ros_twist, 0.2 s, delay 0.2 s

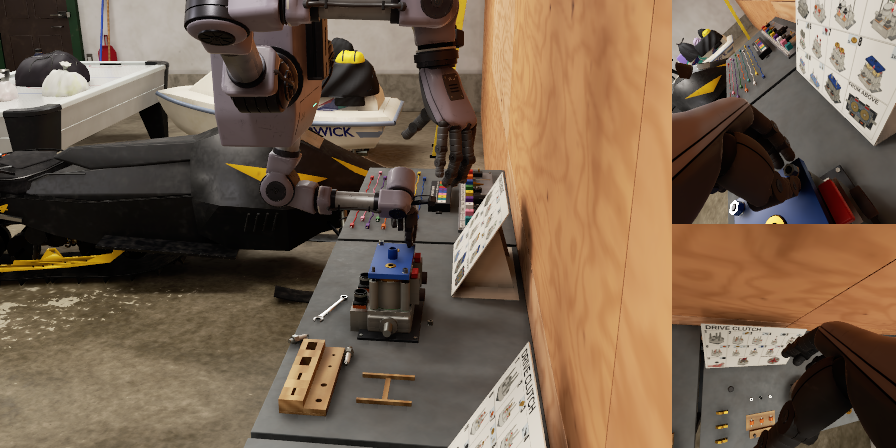R 377 -456 1452, -40 23 -89, 71 -54 -46, 96, tips 15 -12 123, 26 105 124, 5 106 125, -16 106 122, -40 102 103. L 277 376 990, 1 -1 -100, 0 -100 1, 16, tips 15 -31 124, 22 -63 125, 5 -62 125, -11 -40 66, -27 -37 60. Base. Camera 432 -1629 1753, -17 93 -33, 99 17 -2

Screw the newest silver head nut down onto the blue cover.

right_twist: {linear: {x: 0.000, y: 0.000, z: 0.000}, angular: {x: 0.00, y: 0.00, z: 0.00}}
right_gripper: {position: 0.096}
right_thumb: {thumb_x: 0.000, thumb_y: 0.000, thumb_z: 0.000}
right_index: {index_x: 0.000, index_y: 0.000, index_z: 0.000}
right_middle: {middle_x: 0.000, middle_y: 0.000, middle_z: 0.000}
right_ring: {ring_x: 0.000, ring_y: 0.000, ring_z: 0.000}
right_little: {little_x: 0.000, little_y: 0.000, little_z: 0.000}
left_twist: {linear: {x: 0.001, y: 0.001, z: 0.005}, angular: {x: 0.04, y: 0.00, z: 0.51}}
left_gripper: {position: 0.011}
left_thumb: {thumb_x: 0.000, thumb_y: 0.000, thumb_z: 0.000}
left_index: {index_x: -0.002, index_y: 0.018, index_z: 0.001}
left_middle: {middle_x: 0.000, middle_y: 0.015, middle_z: 0.000}
left_ring: {ring_x: 0.000, ring_y: 0.000, ring_z: 0.000}
left_little: {little_x: 0.000, little_y: 0.000, little_z: 0.000}
cmd_vel: {linear: {x: 0.000, y: 0.000}, angular: {z: 0.00}}
